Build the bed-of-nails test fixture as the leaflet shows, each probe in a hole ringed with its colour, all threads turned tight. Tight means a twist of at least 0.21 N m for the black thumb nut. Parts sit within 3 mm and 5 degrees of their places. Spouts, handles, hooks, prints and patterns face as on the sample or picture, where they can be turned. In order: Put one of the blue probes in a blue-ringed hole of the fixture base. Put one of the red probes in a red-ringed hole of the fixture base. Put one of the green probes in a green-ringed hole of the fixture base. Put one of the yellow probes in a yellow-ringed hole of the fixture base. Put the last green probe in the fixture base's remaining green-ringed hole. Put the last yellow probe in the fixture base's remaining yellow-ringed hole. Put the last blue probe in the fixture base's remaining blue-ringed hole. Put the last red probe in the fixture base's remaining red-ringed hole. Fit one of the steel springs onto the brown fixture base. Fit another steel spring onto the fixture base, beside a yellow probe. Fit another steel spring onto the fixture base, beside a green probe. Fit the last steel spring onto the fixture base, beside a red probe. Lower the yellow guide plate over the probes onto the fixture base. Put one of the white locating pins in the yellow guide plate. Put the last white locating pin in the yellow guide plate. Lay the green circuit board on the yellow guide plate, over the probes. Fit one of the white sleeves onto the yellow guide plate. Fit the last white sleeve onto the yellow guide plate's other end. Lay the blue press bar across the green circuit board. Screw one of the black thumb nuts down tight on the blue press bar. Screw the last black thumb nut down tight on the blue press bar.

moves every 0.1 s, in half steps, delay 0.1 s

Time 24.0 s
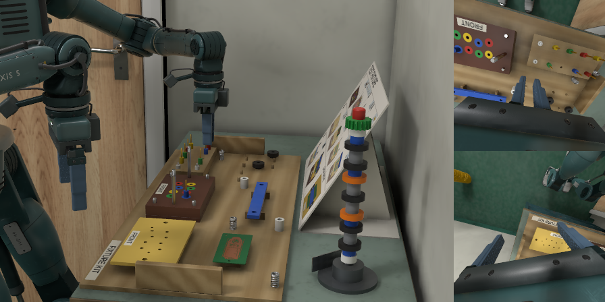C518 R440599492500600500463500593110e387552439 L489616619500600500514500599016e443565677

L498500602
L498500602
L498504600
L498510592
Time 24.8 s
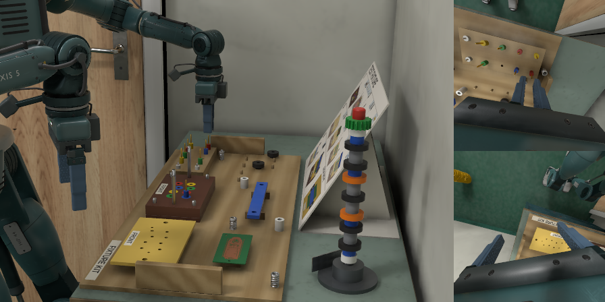C518 R440599492500600500463500593110e387552439 L489623654500600500514500599016e427554694

L500522502
hold
L500502500
hold
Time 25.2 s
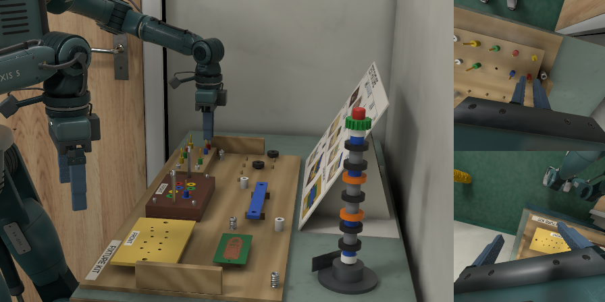C518 R440599492500600500463500593110e387552439 L488626654500600501514499599016e427555693

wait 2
L500506500
L500514500
L500516500
L500512500
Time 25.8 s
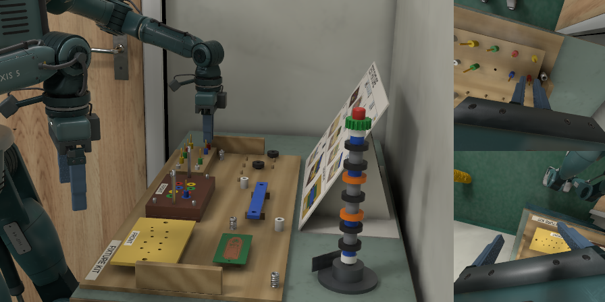C518 R440599492500600500463500593110e387552439 L488629654500600501514499599016e427556693

L500508498
hold
hold
L500500500500500500484
hold
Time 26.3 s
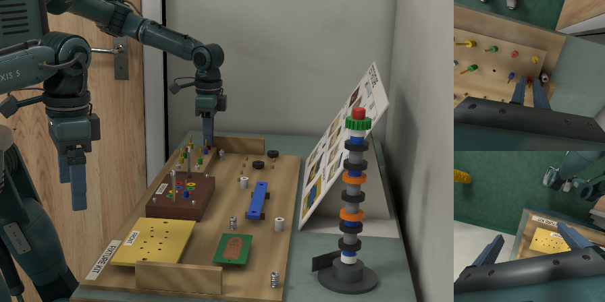C518 R440599492500600500463500593110e387552439 L488630654500600501514499599016e427557692

hold
hold
hold
hold
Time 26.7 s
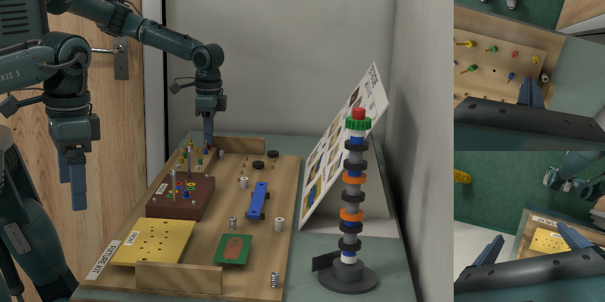C518 R440599492500600500463500593110e387552439 L488630654500600501514499599002e427557692

L500484500
L500464500
L498440494
L495426482500502500500
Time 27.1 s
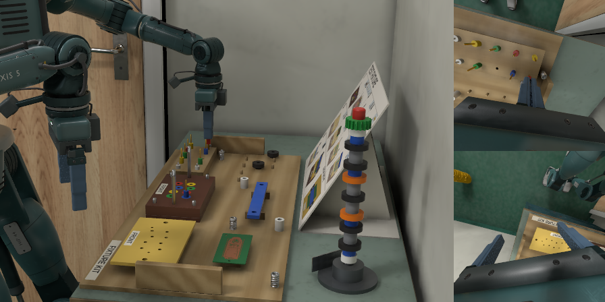C518 R440599492500600500463500593110e387552439 L488620653501600501514499599002e426554694

L484444455500516500500
L475472429500530500500
L468490411500536500500
L466496407500536502500
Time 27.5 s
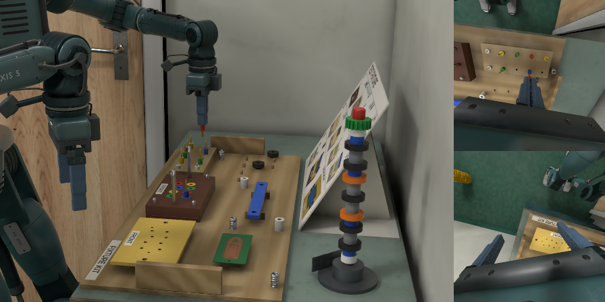C518 R440599492500600500463500593110e387552439 L482614637501600501536499593002e430555692

L466500405500536502500
L466500405500538500500
L466500405498538500500
L466500405498538502500
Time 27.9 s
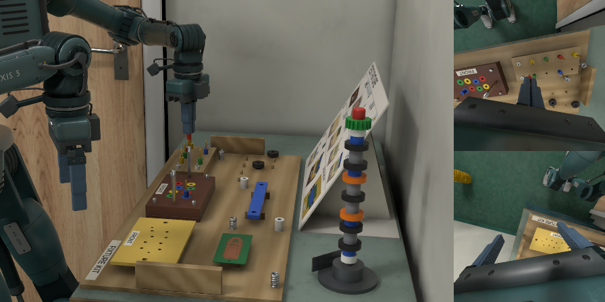C518 R440599492500600500463500593110e387552439 L476614618500600500558499582002e438563683

L470500407500536500500
L478500407500536500500e549526432
L494500404500536500500e553520422
L510500404500536500500
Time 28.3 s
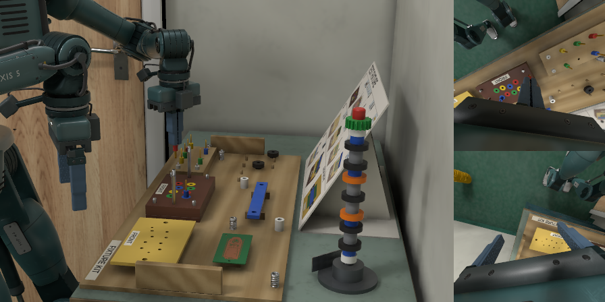C518 R440599492500600500463500593110e387552439 L472614597500600500578500562002e448569667

L524500405500536500500
L533504415500534500500
L529516433498526500500
L520530453498516500500
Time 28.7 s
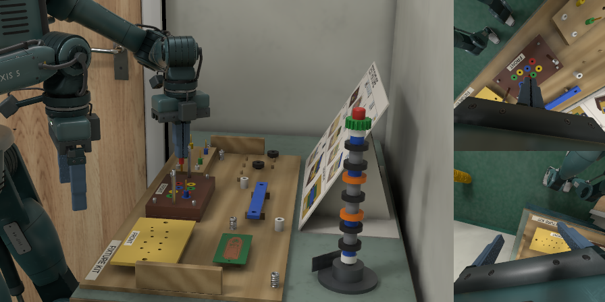C518 R440599492500600500463500593110e387552439 L477615578500600501591500541002e457571650

L511534476
L504526492500502498500
L500516498
L500510500
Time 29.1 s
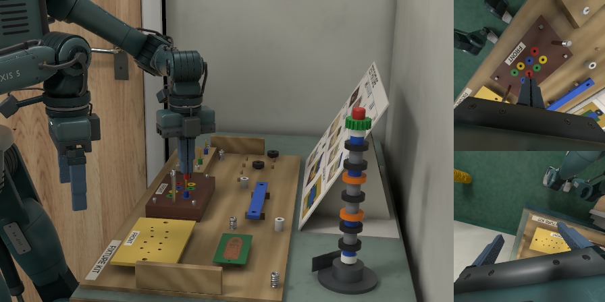C518 R440599492500600500463500593110e387552439 L479621575500600500593500538002e457573646

L500506500
hold
L500502502
hold
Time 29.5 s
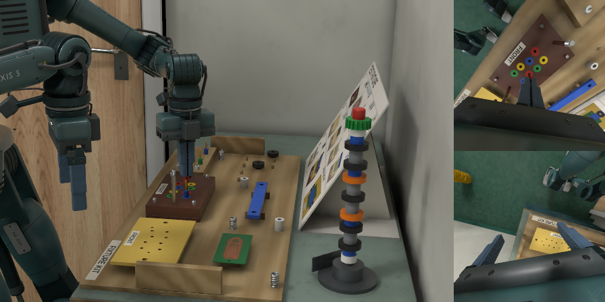C518 R440599492500600500463500593110e387552439 L479622575500600500593500538002e457573646

L500500500
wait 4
L500504498
L500508498
L500510498
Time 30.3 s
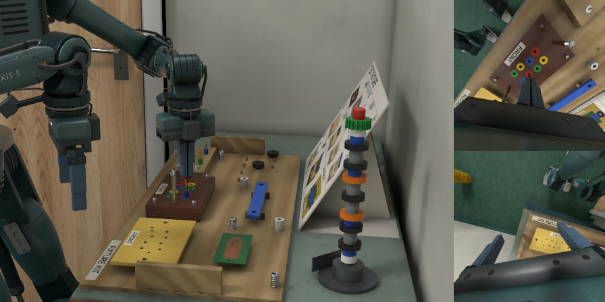C518 R440599492500600500463500593110e387552439 L479622575500600500593500538002e457573646

L500508500
L500508500
L500510500
L500512500
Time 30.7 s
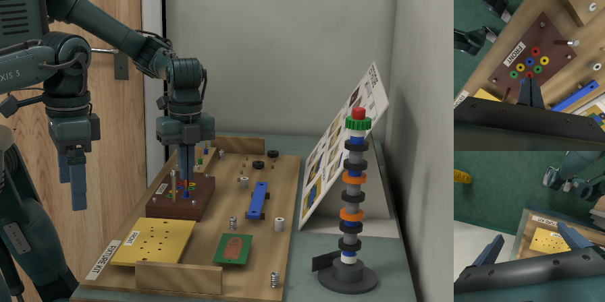C518 R440599492500600500463500593110e387552439 L479624575500600500593500538002e456574646

L500512500
L500512500
L500514500
L500516500
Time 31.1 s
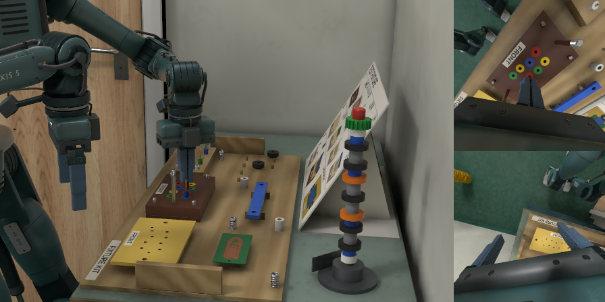C518 R440599492500600500463500593110e387552439 L479626575500600500593500538002e456575646

L500516500
L500514500
hold
L500502500
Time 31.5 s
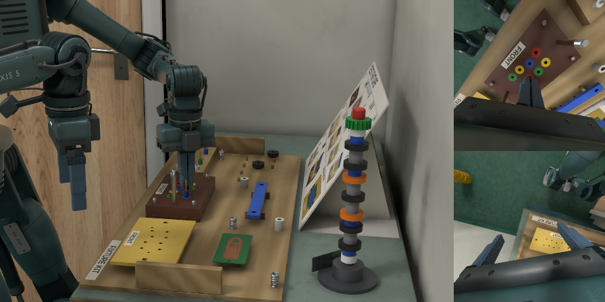C518 R440599492500600500463500593110e387552439 L479628575500600500593500538002e455575646

L500500500
hold
hold
L500500500500500500510
L500500500500500500508
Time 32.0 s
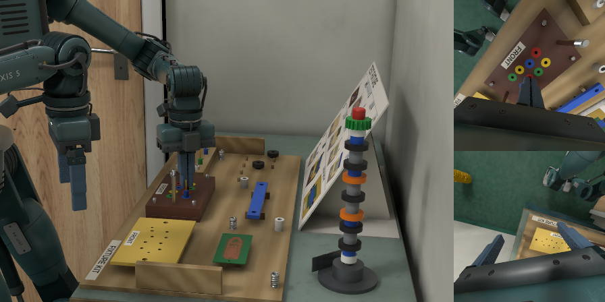C518 R440599492500600500463500593110e387552439 L479628575500600500593500538009e455575646

hold
hold
L500492500
L500476500
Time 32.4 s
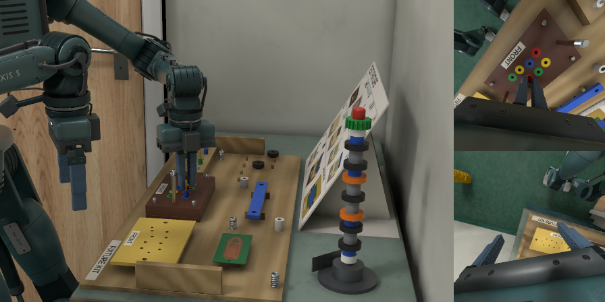C518 R440599492500600500463500593110e387552439 L479626575500600500593500538009e456575646

L500456512500500500507
L503436528
L506436550
L507454574
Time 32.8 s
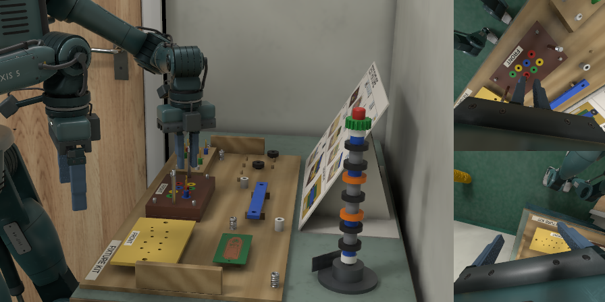C518 R440599492500600500463500593110e387552439 L480614583500600500593499538016e457570652

L510476590
L510490596
L510498596
L510500596
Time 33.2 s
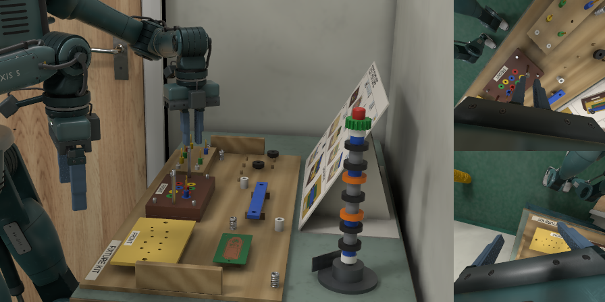C518 R440599492500600500463500593110e387552439 L481612601500600500593500538016e450565669

L512502596
L510506592e456466564
L509518578
L506532556
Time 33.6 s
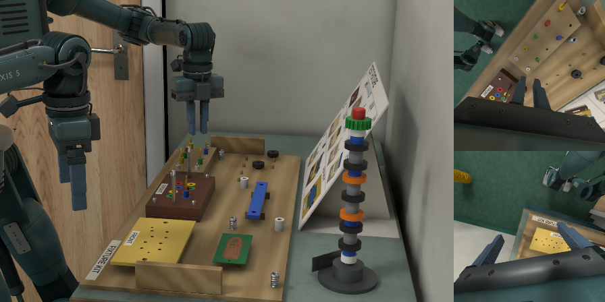C518 R440599492500600500463500593110e387552439 L484613621500600500593499537016e441559682

L503544534
L501550516500500500500
L500548506
L500534500
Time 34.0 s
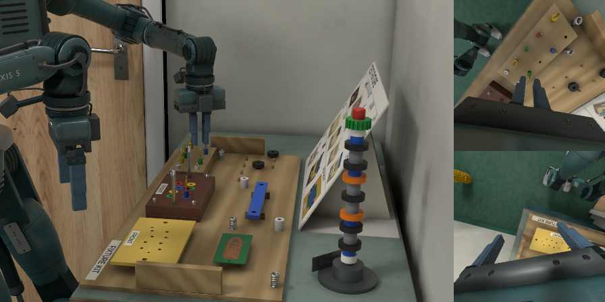C518 R440599492500600500463500593110e387552439 L484623626500600500593500537016e437561684

L500520500
L500508500
L500502500
hold
